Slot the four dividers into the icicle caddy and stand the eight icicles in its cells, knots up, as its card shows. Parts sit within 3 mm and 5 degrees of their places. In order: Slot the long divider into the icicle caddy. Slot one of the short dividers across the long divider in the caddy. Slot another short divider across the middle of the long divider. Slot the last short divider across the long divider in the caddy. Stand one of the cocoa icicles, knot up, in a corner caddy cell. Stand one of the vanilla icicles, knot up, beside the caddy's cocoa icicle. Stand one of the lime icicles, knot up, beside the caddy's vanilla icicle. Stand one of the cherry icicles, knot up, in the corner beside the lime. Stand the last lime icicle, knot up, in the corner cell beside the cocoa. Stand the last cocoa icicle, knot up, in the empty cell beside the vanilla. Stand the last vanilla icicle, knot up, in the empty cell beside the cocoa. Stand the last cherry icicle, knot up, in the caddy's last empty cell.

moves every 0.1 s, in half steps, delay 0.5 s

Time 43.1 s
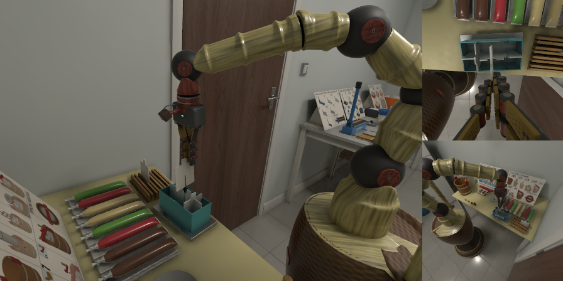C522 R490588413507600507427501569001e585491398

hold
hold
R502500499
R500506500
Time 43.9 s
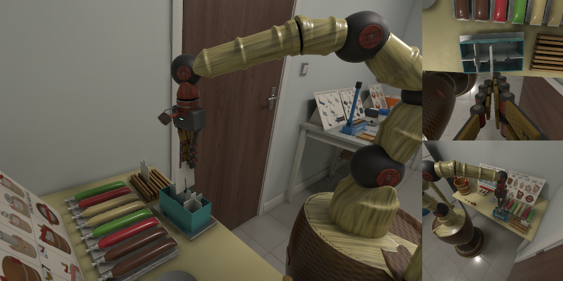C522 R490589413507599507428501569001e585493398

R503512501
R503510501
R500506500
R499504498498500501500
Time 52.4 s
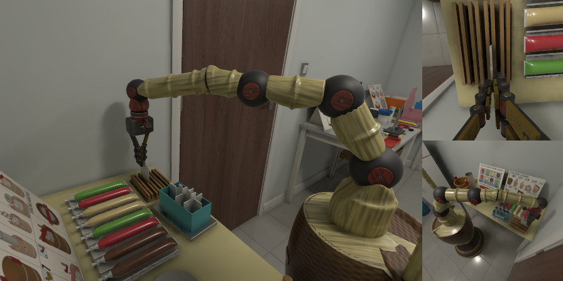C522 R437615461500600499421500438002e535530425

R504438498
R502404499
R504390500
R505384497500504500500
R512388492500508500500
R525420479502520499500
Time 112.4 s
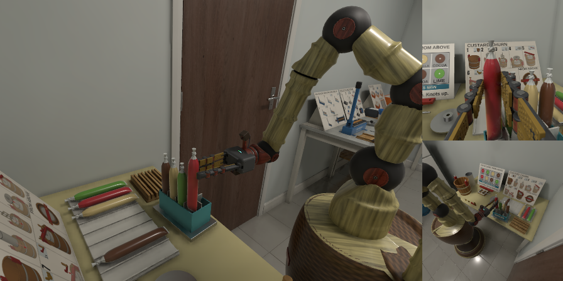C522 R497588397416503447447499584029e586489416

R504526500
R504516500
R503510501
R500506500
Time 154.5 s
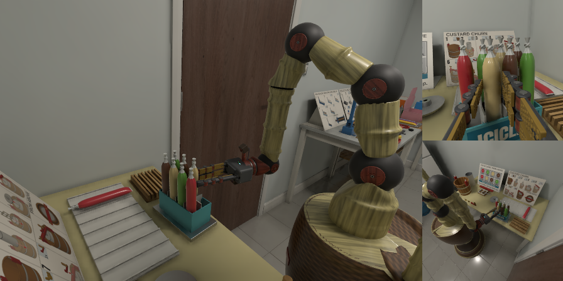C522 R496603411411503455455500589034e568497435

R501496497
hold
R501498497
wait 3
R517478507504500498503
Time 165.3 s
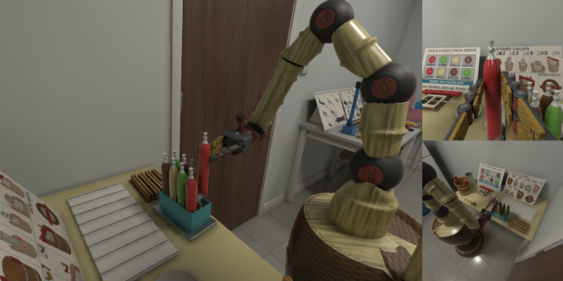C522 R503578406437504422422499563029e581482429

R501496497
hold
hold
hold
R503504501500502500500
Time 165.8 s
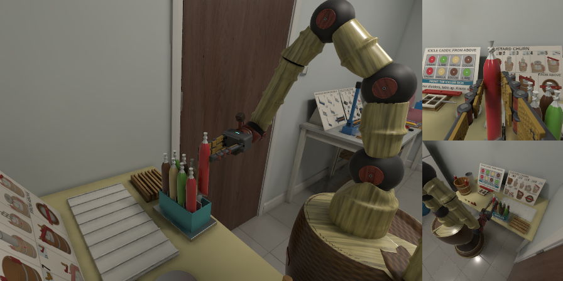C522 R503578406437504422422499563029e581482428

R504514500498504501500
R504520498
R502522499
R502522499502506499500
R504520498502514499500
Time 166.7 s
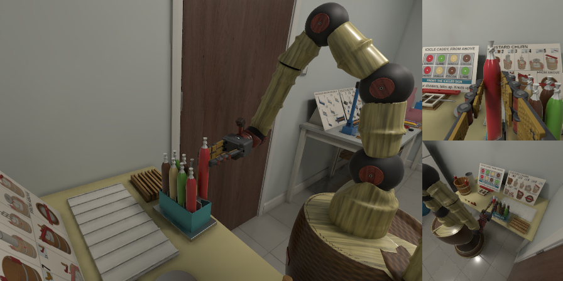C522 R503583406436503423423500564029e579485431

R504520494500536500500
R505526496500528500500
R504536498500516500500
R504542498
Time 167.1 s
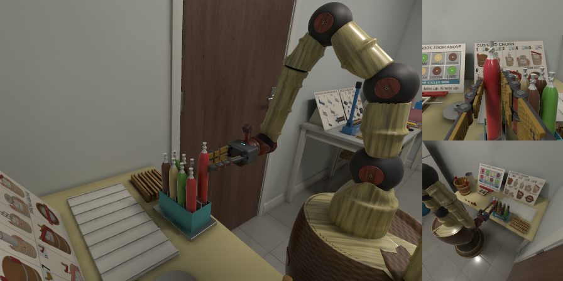C522 R503586405422504437437500578029e581485429

R503542501
R503534501
R502526499
R502518499
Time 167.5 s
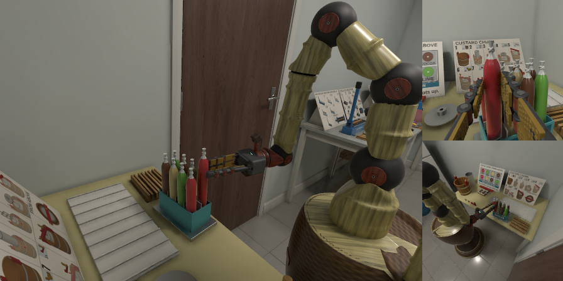C522 R504591404410504457457499590029e581485424

R502512499
R502506499
hold
hold
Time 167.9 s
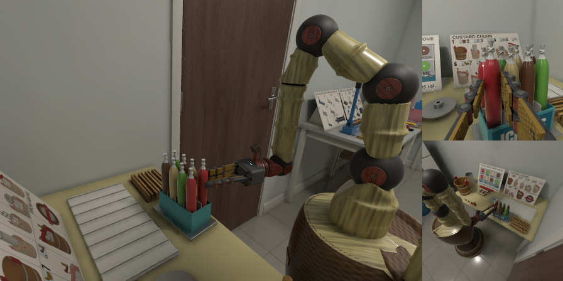C522 R504600404410503457457499590029e573492429

R502500499500500500510
R502500499500500500505
hold
hold
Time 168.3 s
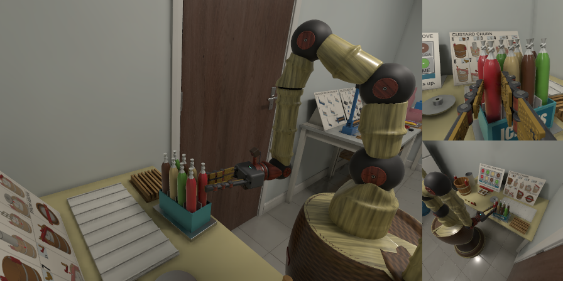C522 R504602404410503457457499590029e571496431

hold
hold
hold
hold
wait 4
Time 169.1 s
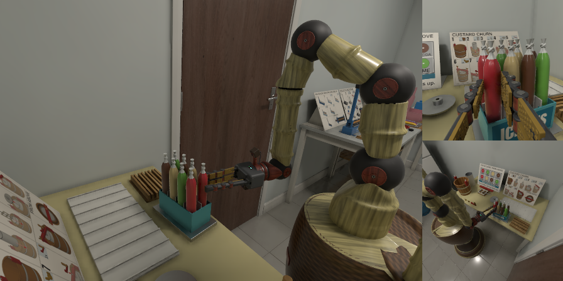C522 R504602404410503457457499590030e571496431

R520486508
R535472517502500499540
R537456526506496490540
R526448525511490481540
R512442525515486475540
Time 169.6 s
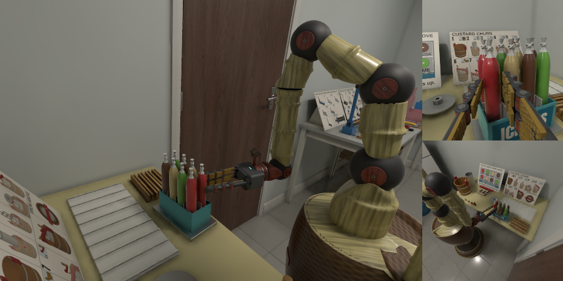C522 R504603404410504457457499590034e571496431

R502444523516486470540
R498444523518484469540
R498444523520484468540
R498446523519486471540
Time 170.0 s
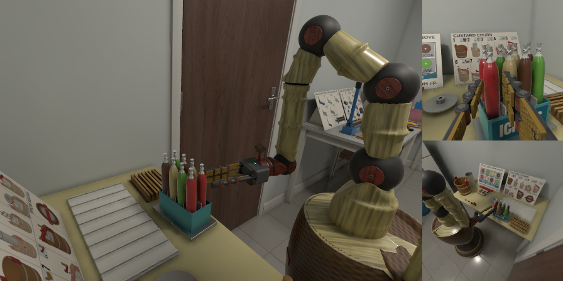C522 R509598407410506457457499590034e579490430

R498448523517488472540
R500460518514490478540
R500468513510492484540
R500484504505494491540
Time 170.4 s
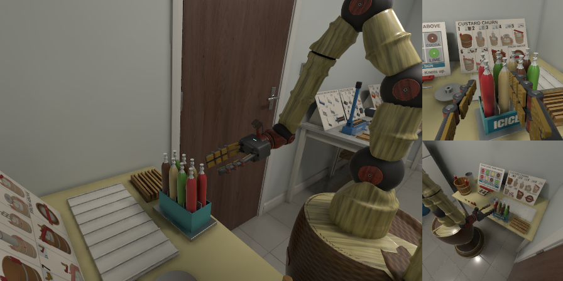C522 R510588411418528450448499585062e598473416

R501490502501498497532
hold
hold
hold
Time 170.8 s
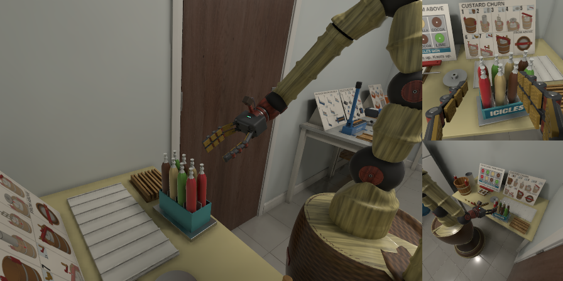C522 R510578416430549448440500580091e609466404

R502498499
hold
hold
hold
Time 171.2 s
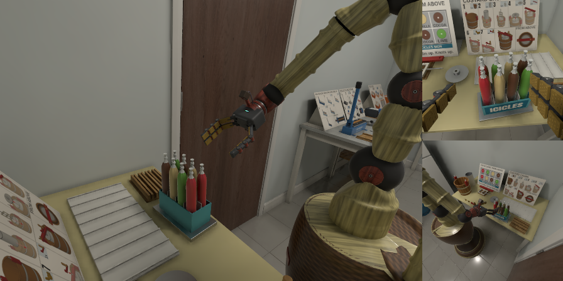C522 R509576417433553447438501579125e610466403

hold
hold
hold
hold
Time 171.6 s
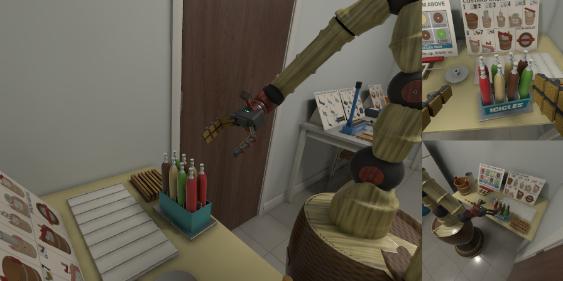C522 R509576417433552447438501579131e610466403

hold
hold
hold
hold
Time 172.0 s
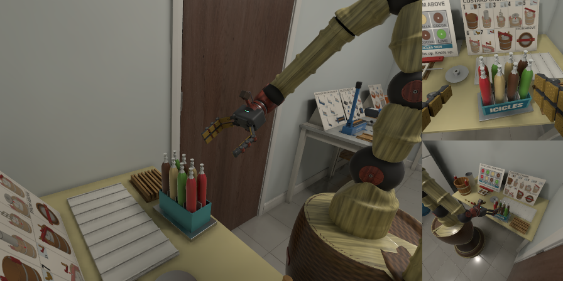C522 R509576417433552447438501579131e610466403

done
